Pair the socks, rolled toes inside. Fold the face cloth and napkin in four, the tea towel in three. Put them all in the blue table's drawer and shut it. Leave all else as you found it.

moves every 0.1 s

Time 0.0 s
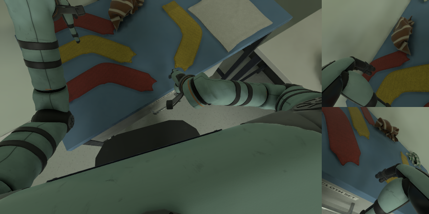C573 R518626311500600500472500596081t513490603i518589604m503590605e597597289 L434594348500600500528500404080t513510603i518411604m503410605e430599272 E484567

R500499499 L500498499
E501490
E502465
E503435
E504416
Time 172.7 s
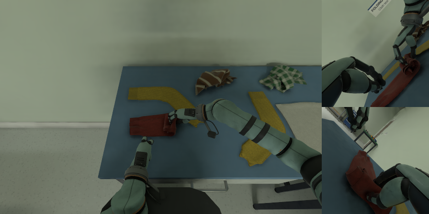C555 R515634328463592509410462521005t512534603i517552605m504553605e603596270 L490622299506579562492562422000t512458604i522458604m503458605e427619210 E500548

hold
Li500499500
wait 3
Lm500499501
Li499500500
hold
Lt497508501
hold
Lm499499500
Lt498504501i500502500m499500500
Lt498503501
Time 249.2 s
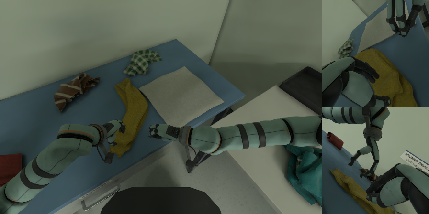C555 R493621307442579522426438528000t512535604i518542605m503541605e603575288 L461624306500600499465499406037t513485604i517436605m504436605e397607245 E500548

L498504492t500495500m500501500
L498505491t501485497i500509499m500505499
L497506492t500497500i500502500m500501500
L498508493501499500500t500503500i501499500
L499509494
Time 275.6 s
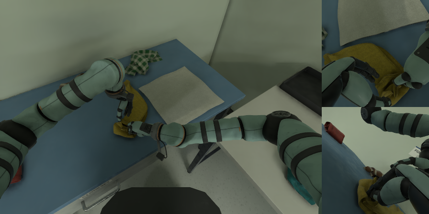C555 R470632316442579521426438527000t511541602i518536603m503538604e580585294 L465618325481584450470446421042t513488604i518433605m503433605e406585288 E500548

L498499493512500495500
L498499493512500495500
L498498493513500496500
L498499493513500496500
L498500493512500495500
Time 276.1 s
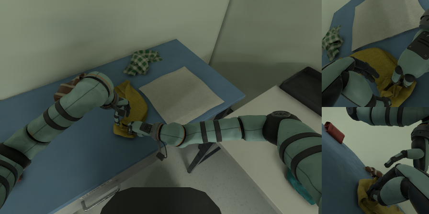C555 R470632316442579521426438527000t511541602i518536603m503538604e580585294 L464618322489595472467470411042t513488604i518433605m503433605e402594276 E500548

L498500493512500495500
L499501493513500496500
L499501493513500496500e498516472
L499501493512500495500
L499502493513500495500
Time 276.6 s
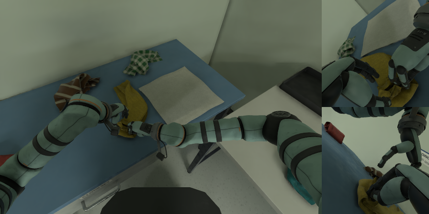C555 R470632316442579521426438527000t511541602i518537603m503538604e580585294 L463620320499600495465495406042t513488604i518433605m503433605e399603261 E500548

L499503494513500496500
L499504494512500496500
L499504494511500496500
L500502495509500497500
L501501496507500498500
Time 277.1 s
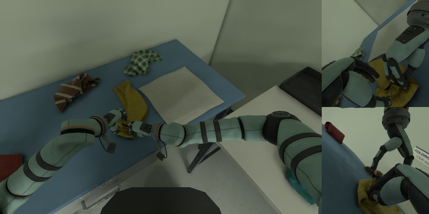C555 R470632316442579521426438527000t511541602i518537603m503538604e580585295 L462622318506598517465518408042t513488604i518433605m503433605e396606246 E500548

hold
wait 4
L501499499
hold
hold
L500500498502499499500t500501500
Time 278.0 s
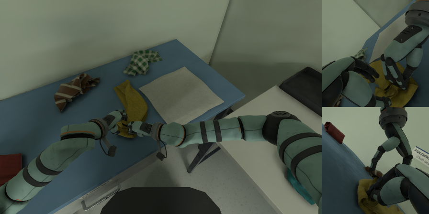C555 R470632316442579521426438527000t511541602i518537603m503538604e580585295 L463622318507598520466521408042t513488604i518433605m503433605e396607244 E500548

L500502496503497498500
Rt507531479 L501504493505495498500
L501506493506493498500
L501508494505495498500
Rm502487492 L501510496503497499500
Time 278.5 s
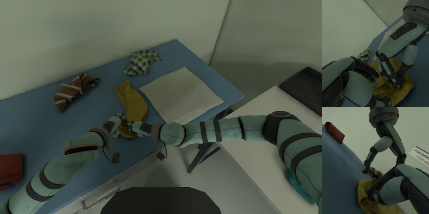C555 R470632316442579521426438527000t511542602i518537604m503538604e580585295 L463626315509595528475530408043t513489604i518433605m503433605e398610235 E500548

L500511498502498500500
L500510499
L501509499
L501509499
Ri496477485 L500506499
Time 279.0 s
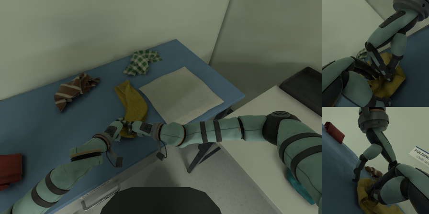C555 R470632316442579521426438527000t511543602i518537604m503537604e580585295 L463632315508595530476531408043t513489604i518433605m503433605e400611231 E500548

L500504499
hold
hold
hold
R504494497t506528481i496478486m502488493 L501500502502500499500t500495500i500505500m500505500
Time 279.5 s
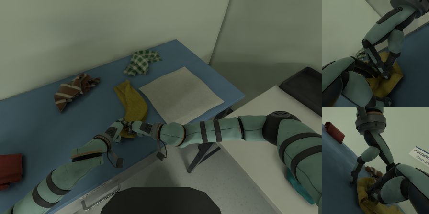C555 R470632316442579521426438527000t511544601i518538604m503537604e580585295 L463633315508595530476532408042t513488604i518433605m503433605e400611231 E500548

R508489496500501499500t506526482i496479486m502489493 L502501504504500499500
R511488497t506526483i496479487 L502502504504500499500t500495500i500505500m500505500
R512489497500500500500t506525483i496480487m502489493 L501502504t500496500i500505500m500505500
R512490498t506525484i496480488 L501502504501500500500t500497500i500505500m500505500
R513492500500499500500t506524485i496480488 L501502503t500498500i500505500m500505500
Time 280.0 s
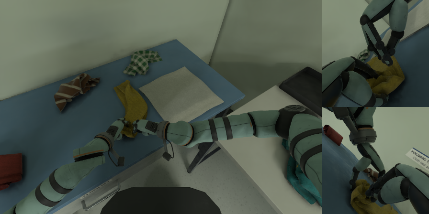C555 R476627315443579522426439528000t511544601i518538604m503537605e586580296 L463634318510594534477535409026t513480604i518442605m503442605e400611231 E500548

R514493501500498500500t501492503i500504501m500505500 L501501502t500498501i500506500m500505500
R514493501m500505501 Lt500498501i500506500m500505500
R514493500500498500500 L500501501t500498501i500506500m500505500
R514494501500497500500t503515492i498486494m501495497 L500501501t500497500i500506500m500505500
R514495502t502511494i499488495m500496497 Lt500496500i500507500m500505500
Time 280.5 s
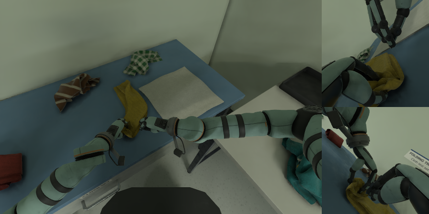C555 R483624315442579520425439525000t512543602i518542605m503540605e594577294 L464634318510593534477535409015t513476604i518448606m503448605e400611232 E500548

R514496502500498500500t500502498i500494498m500499499 L501501501t500496500i500507499m500505500
R514496503500497500500t499492502i500502501m500502501 Lt500496500i500508499m500505500
R515496503500497500500t499493501i498504501 Lt500496500i500508499m500505500
R515497503500497501500t499495501m500501501 Lt500495500i500508499m500506500
R513497503500497501500i501500500m500501500 Lt500499500i499503499m500506500
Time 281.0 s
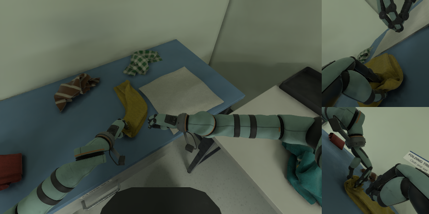C555 R491622317441579517424439521000t512542600i519541605m503540605e601578288 L464634319510593534477536410007t513474605i519454607m503454606e400611232 E500548

R508498501t498496501 L500501500m500507499
Lt501491497i499509497m500504497
Lt502478492i498517493m501508495
Ri500501501m500501501 Lt504467486i498524489m501511493
Rt497496501 Lt504465483i495524488m501512493
